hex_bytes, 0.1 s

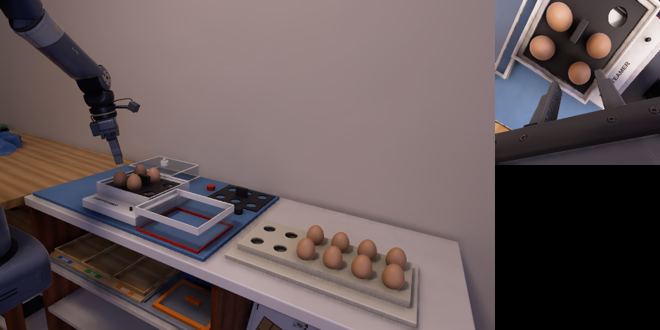R -364 273 900, 20 98 8, 38 0 -93, 49. Base. Camera 426, 2 29 96, 100 -6 0

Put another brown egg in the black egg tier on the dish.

8058027EE8008008008E7800800800
